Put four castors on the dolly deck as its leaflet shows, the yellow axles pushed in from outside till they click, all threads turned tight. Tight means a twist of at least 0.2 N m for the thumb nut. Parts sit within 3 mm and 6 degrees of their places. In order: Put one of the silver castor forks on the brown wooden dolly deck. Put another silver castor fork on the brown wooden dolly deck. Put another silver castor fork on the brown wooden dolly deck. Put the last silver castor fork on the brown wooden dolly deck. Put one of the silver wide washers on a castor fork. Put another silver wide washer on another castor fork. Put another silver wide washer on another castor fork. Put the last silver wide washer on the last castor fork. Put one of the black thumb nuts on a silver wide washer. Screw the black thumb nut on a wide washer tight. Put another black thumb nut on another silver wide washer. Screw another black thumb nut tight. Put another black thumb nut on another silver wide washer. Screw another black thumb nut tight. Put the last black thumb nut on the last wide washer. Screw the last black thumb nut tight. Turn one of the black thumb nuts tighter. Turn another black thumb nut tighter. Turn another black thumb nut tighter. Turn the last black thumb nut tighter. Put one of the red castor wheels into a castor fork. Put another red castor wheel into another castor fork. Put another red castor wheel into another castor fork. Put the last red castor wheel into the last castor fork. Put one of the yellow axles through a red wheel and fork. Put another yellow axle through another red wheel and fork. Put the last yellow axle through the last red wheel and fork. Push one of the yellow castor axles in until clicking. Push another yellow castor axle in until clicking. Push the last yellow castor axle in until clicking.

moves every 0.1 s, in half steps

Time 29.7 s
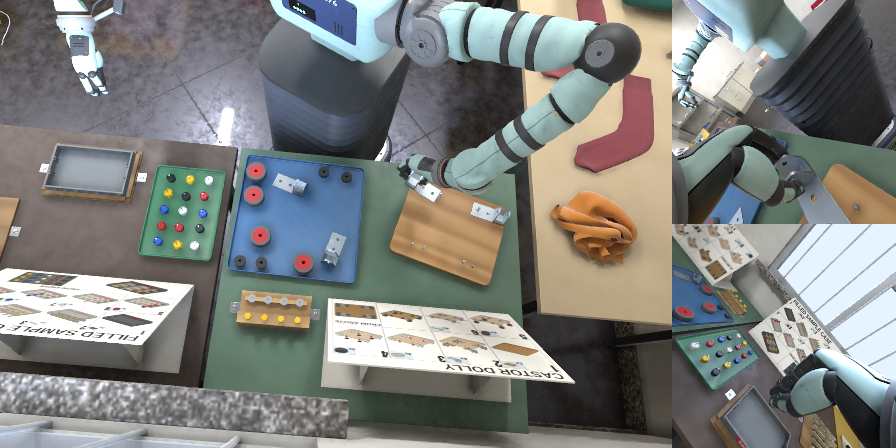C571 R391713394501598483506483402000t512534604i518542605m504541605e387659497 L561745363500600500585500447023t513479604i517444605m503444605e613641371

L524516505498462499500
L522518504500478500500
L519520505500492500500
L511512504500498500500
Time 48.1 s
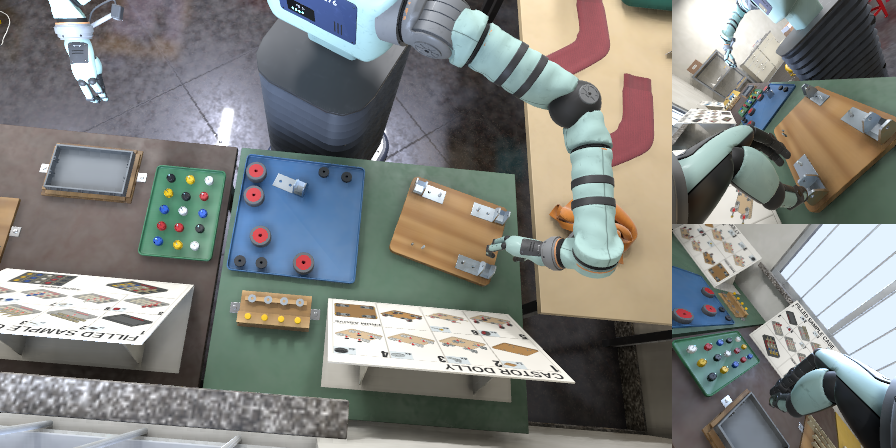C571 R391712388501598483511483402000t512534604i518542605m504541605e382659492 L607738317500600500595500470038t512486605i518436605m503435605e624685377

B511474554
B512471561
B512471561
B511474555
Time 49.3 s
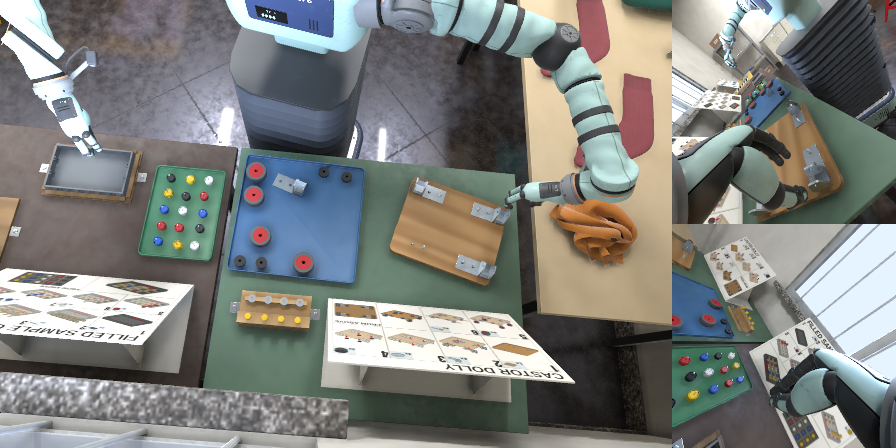C571 R392712361506598484535483408000t512534604i518542605m504541605e358659457 L619738346500600500600500495038t512486605i518436605m503435605e621685410

hold
hold
L497498503
L472498506500502500500t500503500i500497500m500497500
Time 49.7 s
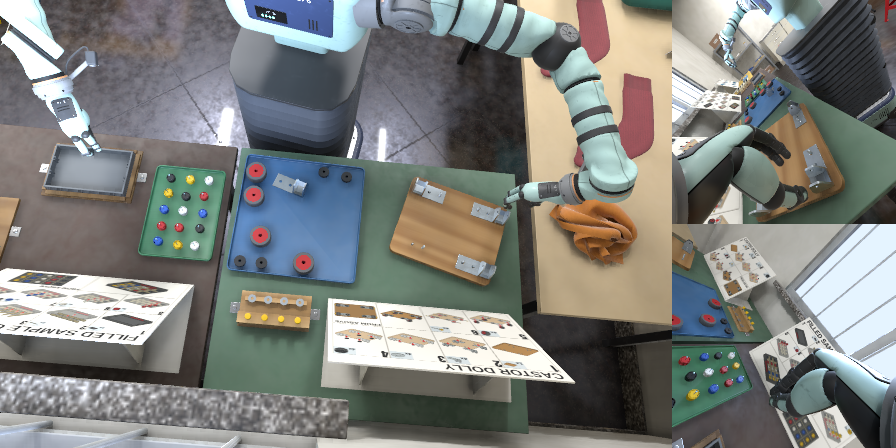C571 R392712361506598484535483408000t512534604i518542605m504541605e358659457 L618738346500600500600500495038t512486605i518436605m503435605e621685410

L445500509500504500500
L422502512500506500500i500497500
L406502515500508500500
L396504517499508502500
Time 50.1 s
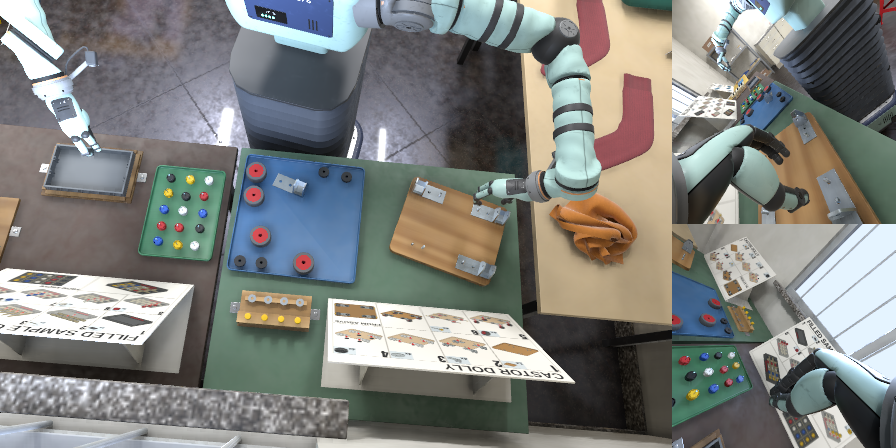C571 R392712361506598484535483408000t512534604i518542605m504541605e358659457 L600739348502600500599499490044t512489605i518433605m503433605e622686414

L392506518499508502500
L391504515499510502500
L391504515501510503500
L392506518501508503500
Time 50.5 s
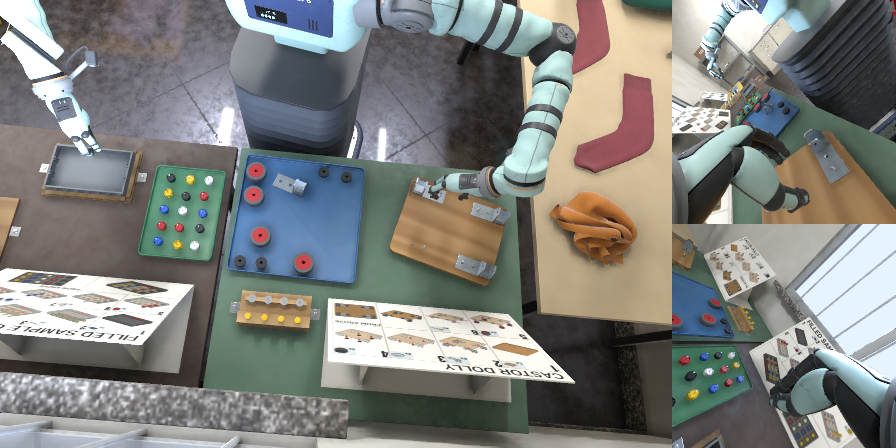C571 R392712361506598484535483408000t512534604i518542605m504541605e358659457 L576741352502600500598498483044t512489605i518432605m503433605e622688413

L393504516499508504500
L391504515499508504500
L390504517499510502500
L390504517499510502500
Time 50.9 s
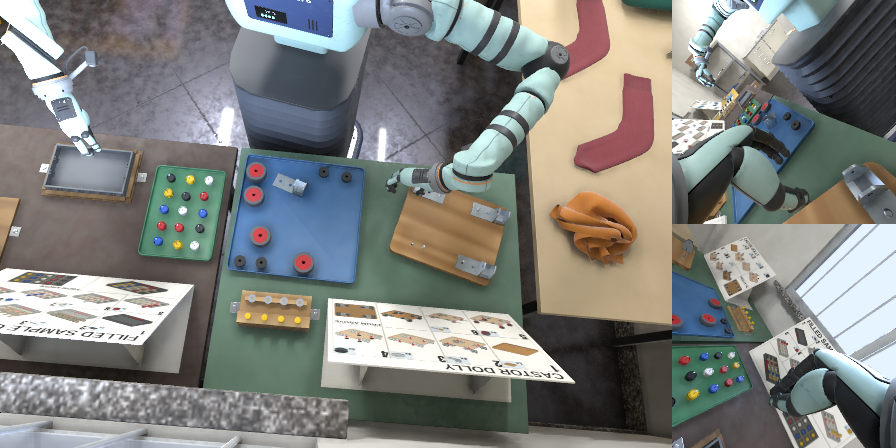C571 R392712361506598484535483408000t512534604i518542605m504541605e358659457 L552743355502600500597498476044t512489605i518432605m503433605e619692405

L391504515501508503500
L391504515501508503500
L393504516499508504500e451558438
L393504516499508504500e442562439
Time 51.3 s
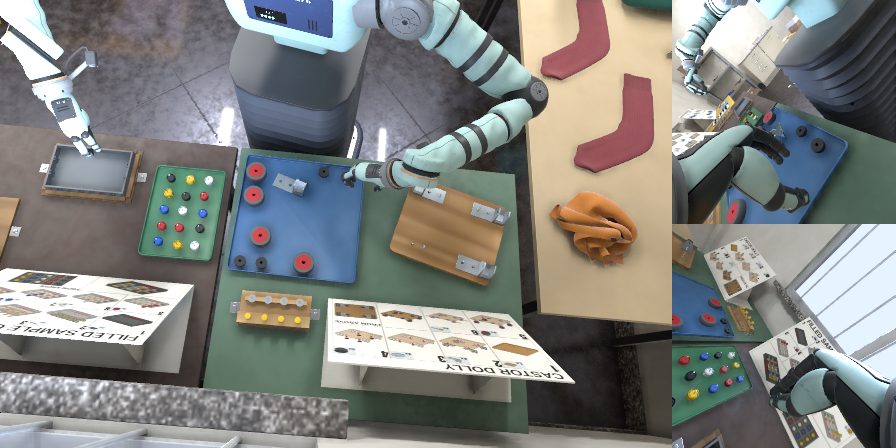C571 R392713361506598484535483408000t512534604i518542605m504541605e358659457 L528745358501600500595499469044t512489605i518432605m503433605e611701391

L391504515499508502500e431558434
L391504515499510502500
L395506517499510502500
L406510515499508502500
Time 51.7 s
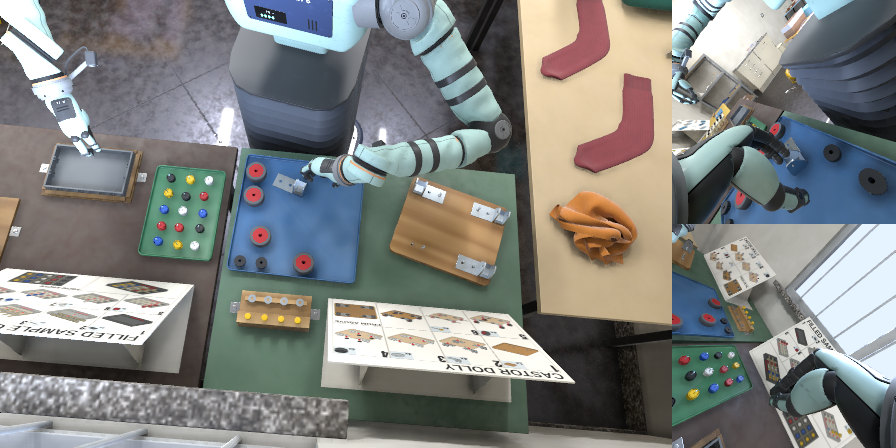C571 R392713361506598484535483408000t512534604i518542605m504541605e358659457 L504747362501600500593499463044t512489605i518432605m503433605e594712377

L422514512499506502500
L444520510
L465522508
L483512504
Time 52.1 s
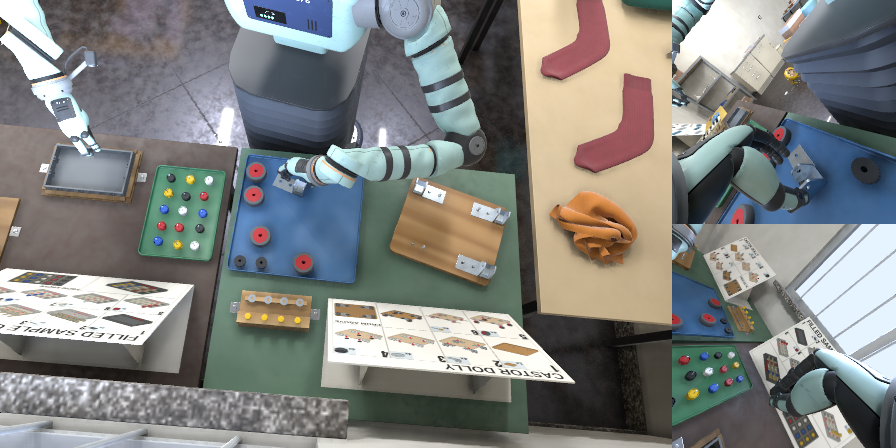C571 R392713361506598484535483408000t512534604i518542605m504541605e358659457 L493751363500600500592500461044t512489605i518432605m503433605e583719372

hold
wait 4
L504498501
hold
L504498501
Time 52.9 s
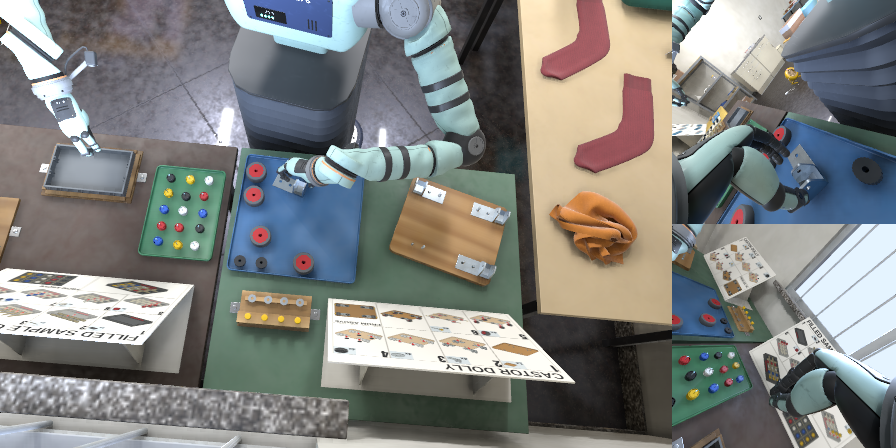C571 R392713361506598484535483408000t512534604i518542605m504541605e358659457 L493752363500600500592500461044t512489605i518432605m503433605e582719372

hold
hold
L502510501e495514507
L501524498
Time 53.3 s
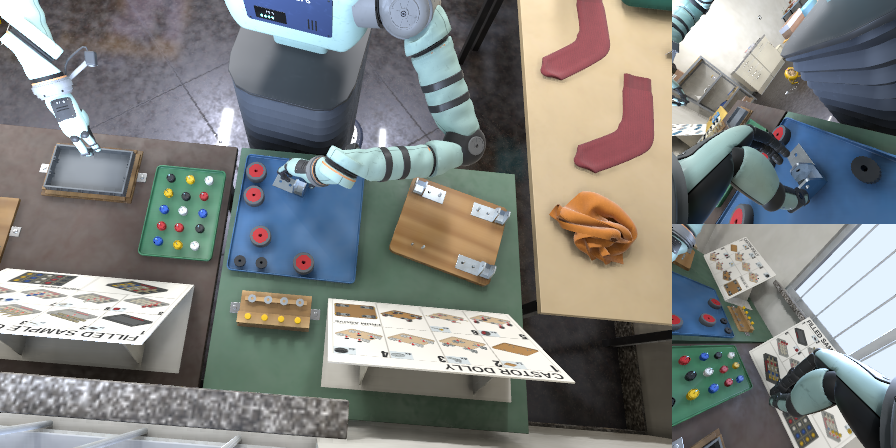C571 R392713361506598484535483408000t512534604i518542605m504541605e358659457 L494753363500600500592500461044t512489605i518432605m503433605e582720373

L501526498
L502524501
L501520503
L501512503
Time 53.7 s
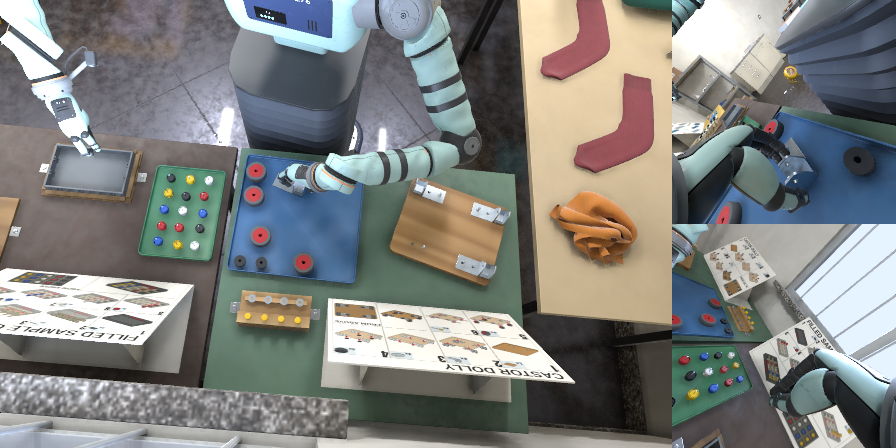C571 R392713361506598484535483408000t512534604i518542605m504541605e358659457 L493759363500600500592500461044t512489605i518432605m503433605e582724375

hold
L502500501
Lt500496500i500503500m500503500
Lt500491500i500508500m500508500
